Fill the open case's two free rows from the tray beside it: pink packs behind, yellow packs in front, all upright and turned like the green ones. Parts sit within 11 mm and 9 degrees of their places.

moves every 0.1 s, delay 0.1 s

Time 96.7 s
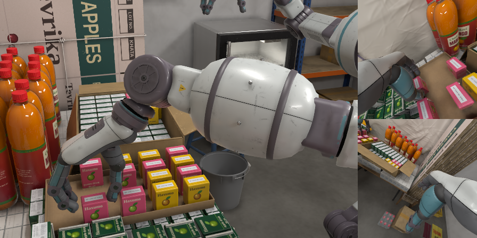C524 R545553609500600500404500473119t521486652i530630654m506630655e635575668 L461609395497600500595502531049t521478653i533408654m509409655e595566364

Li500504500m500505500
Li500504500m500505500
Li500504500m500505500
Li500504500m500500499
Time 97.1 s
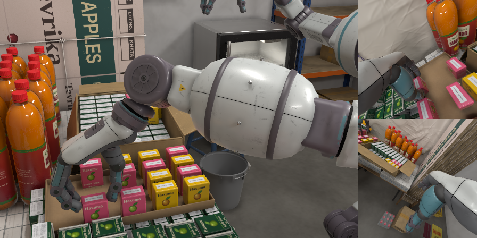C524 R545553609500600500404500473119t521486652i530630654m506630655e635575668 L461609395497600500595503531045t521478654i533413654m509413655e595566364

Lt500497499i500499500m500501499
Lt500492499i500501500m500502499
Lt501489498i500502499m500505499
Li500504499
Lt501490499i500505499m500506499
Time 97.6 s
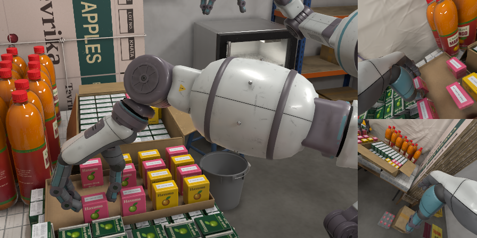C524 R545553609500600500404500473119t521486652i530630654m506630655e635575668 L461609395497600500595502531043t521476653i534413654m509414654e595566364

hold
Lt500491499
hold
L500494500
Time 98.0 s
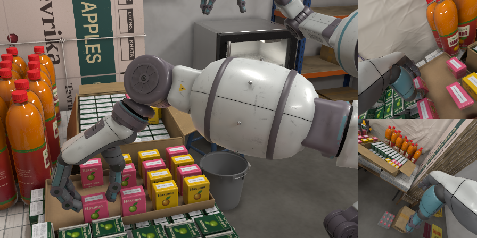C524 R545553609500600500404500473119t521486652i530630654m506630655e635575668 L461609395497600500595503531042t522476653i534414654m509414654e595566364

L500485500
L500474501e499485502
L500464501e497480504
L500460507499500501500e498479505
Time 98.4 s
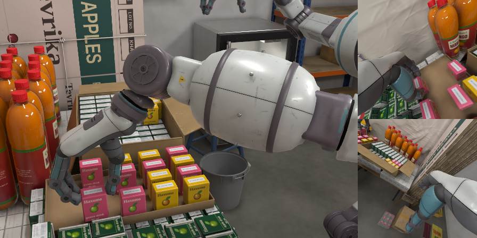C524 R545553609500600500404500473119t521486652i530630654m506630655e635576668 L461601395497600500595502531042t522476653i534414654m509414655e595561364

L502465520499500502500
L503475534499501503500
L504489545499501503500
L503496551499500503500e491496511
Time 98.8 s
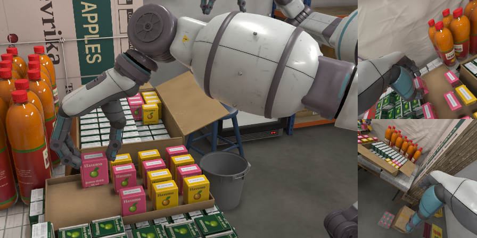C524 R545553609500600500404500473119t521486652i530630654m506630655e636575668 L462588406494600499595506530042t521476653i534414654m509414655e593556367

L504500553499500503500e489496513
L505500553499501503500e487497515
L505500553499501502500e487496517
L504499553499501503500e486495519
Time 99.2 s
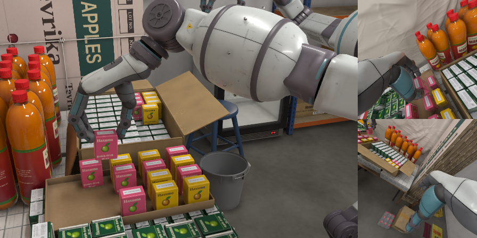C524 R545553609500600500404500473119t521486652i530630654m506630655e635576668 L463588429489599497595511529042t521476653i534414654m509414655e588554374

L504499554500501503500e485495521
L505501553499501503500e485497522
L505500553499501503500e484498524
L504500553499501503500e484497526
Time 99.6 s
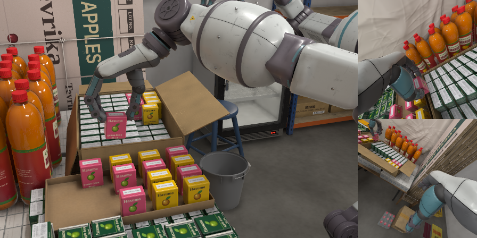C524 R545553609500600500404500473119t521486652i530630654m506630655e635575668 L465588449485599496595515528042t521476653i534414654m509414655e583553381

L504502553499501503500e483497529
L504499553499501503500e484495530
L505500553499501503500e484497532
L505500553499501503500e484498534
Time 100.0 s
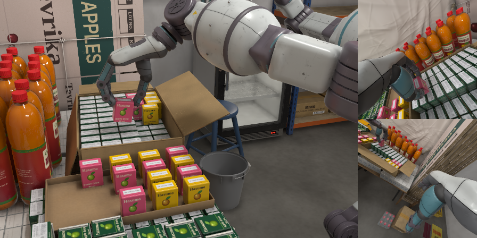C524 R545553609500600500404500473119t521486652i530630654m506630655e635575668 L467588472480598495594520527042t521476653i534414654m509414655e576551393

L504499553499501503500e486497534
L504502551500500503500e487499534
L504501548500500503500e488500534
L504502540499501503500e491498529
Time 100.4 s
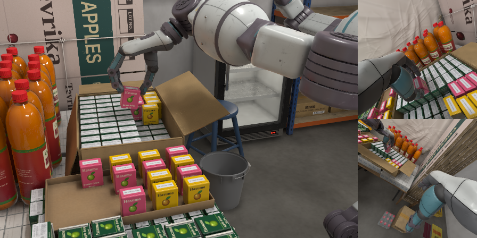C524 R545553609500600500404500473119t521486652i530630654m506630655e635576668 L468588495476597494593525526042t521476653i534414654m509414655e570551408

L503505530
L502504518500500502500
L501503507500500501500
hold
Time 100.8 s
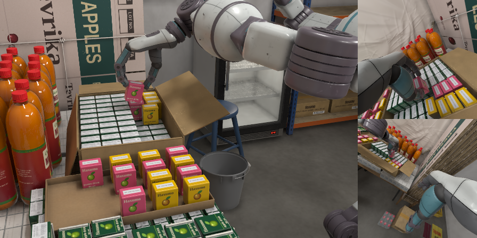C524 R545553609500600500404500473119t521486652i530630654m506630655e635575668 L470590509473596493593528525042t521476653i534414654m509414655e567551418

hold
hold
L500509500
L500517500499501499500
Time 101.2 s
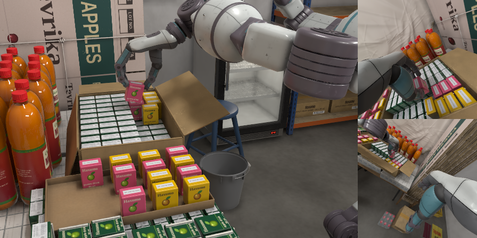C524 R545553609500600500404500473119t521486652i530630654m506630655e635575668 L470590509472596493593528525042t521476653i534414654m509414655e566552418

L503514500
L507505501
L511501502500500499500
L511500503501500496500
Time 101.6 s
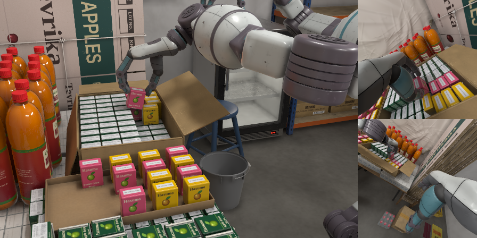C524 R544553609500600500404500473119t521486652i530630654m506630655e635576668 L471595509473596492593528524042t521476653i534414654m509414655e566554417

L501501501502500490500t501490499i499504499e499499505
L491503498504500485500
L488510498504500485500
L490517498503500488500
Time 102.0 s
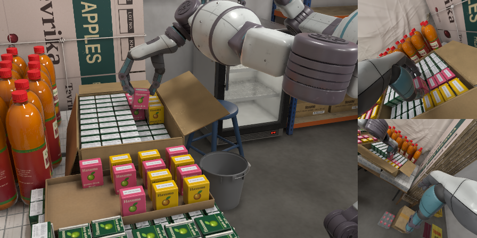C524 R545553609500600500404500473119t521486652i530630654m506630655e635575668 L472596509486599496596514524042t522476653i533414654m509414655e566554419

L493518501502500494500e497508508
L496515503501500498500
L499508502
L500503501
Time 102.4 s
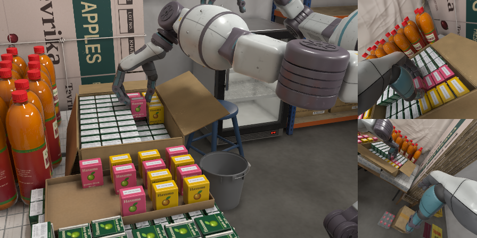C524 R545553609500600500404500473119t521486652i530630654m506630655e635575668 L469604510498600499597502524042t522476653i533414654m509414655e564559423

hold
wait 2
L500499500
Lt501495499i500502499m500503499
Lt501500500i500500501m500501500
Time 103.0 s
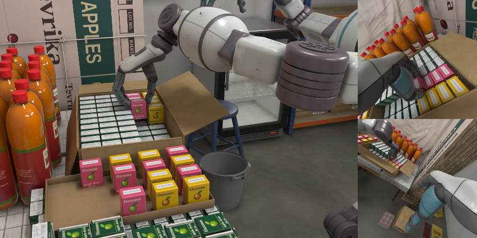C524 R545553609500600500404500473119t521486652i530630654m506630655e635575668 L469604510498600499597502524042t522476653i533414654m509414655e564559423

Lt500501500i500499500m500499500
hold
Lt500501500i500499500m500499500
Li500498500m500499500
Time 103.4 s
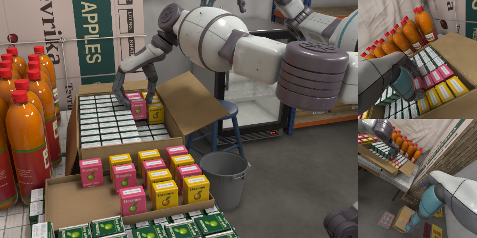C524 R545553609500600500404500473119t521486652i530630654m506630655e635575668 L469604510498600499597502524045t522478653i534412654m509413655e564559423

Lt500503500i500495500m500495500
Lt500501500i500495500m500493500
Lt500499500
Li500498500
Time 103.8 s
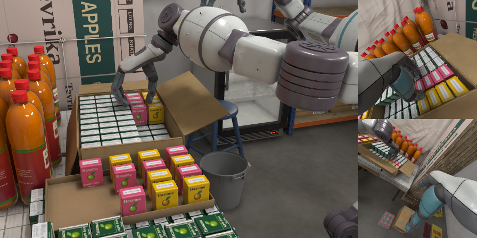C524 R545553609500600500404500473119t521486652i530630654m506630655e635575668 L469604510498600499597502524052t522480653i534408654m509407655e564559423

hold
hold
L500496500
L500490500
L502486494
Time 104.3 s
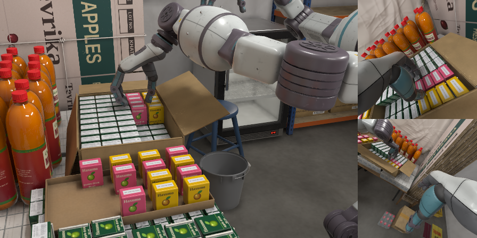C524 R545553609500600500404500473119t521486652i530630654m506630655e635575668 L469602510498600499597502524052t522478653i534406654m509406655e564558423

L505486484500499500500
L507489470e508493472
L510493458e511494462
L511497452e514500456
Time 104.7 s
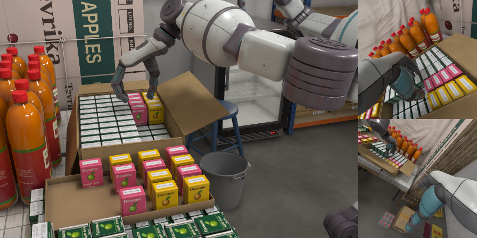C524 R545553609500600500404500473119t521486652i530630654m506630655e635575668 L472597501498600499597503525052t522478653i534406654m509406655e566556417

L512500451501499500500e516504455
L512501452e517502458
L512499452500499499500e518501461
L512499452e521502460
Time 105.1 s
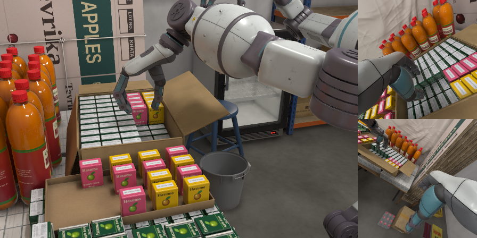C524 R545553609500600500404500473119t521486652i530630654m506630655e635576668 L477597477497600499596503527052t522478653i534406654m509406655e575556393

L512501451500499499500e522502462
L512500451
L512499452500499500500
L512502452e525503466
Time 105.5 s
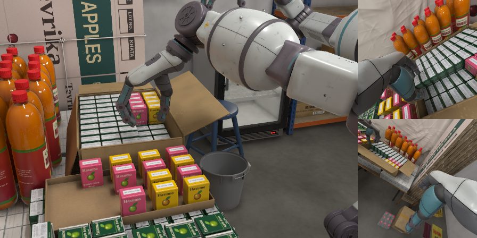C524 R545553609500600500404500473119t521486652i530630654m506630655e636575668 L483597456497600499596503528052t522478653i534406654m509406655e585558377

L512501451500499499500
L512500451500499499500
L512500452500499500500e528503470
L511501453500499500500e527503473
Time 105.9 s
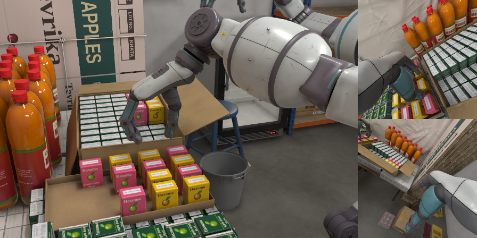C524 R545553609500600500404500473119t521486652i530630654m506630655e635576668 L488597435497600499596503529052t522478653i534406654m509406655e597559362

L511502456e526503476
L509505464500499499500e523504480
L506509475e515506487
L504510486e508505493
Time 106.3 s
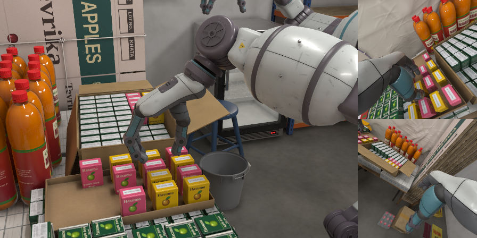C524 R545553609500600500404500473119t521486652i530630654m506630655e635576668 L492599419498600499595503530052t522478653i534406654m509406655e607562354

L501505495
hold
hold
hold
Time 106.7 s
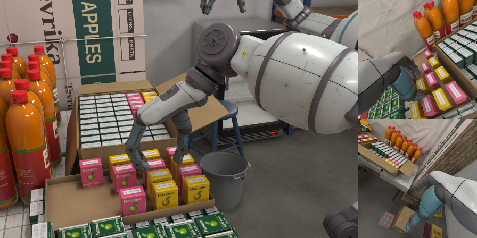C524 R545553609500600500404500473119t521486652i530630654m506630655e635576668 L492601417498600499595502530052t522478653i534406654m509406655e607562353

L496507498500500501500
L492514497
L494517498
L497514499
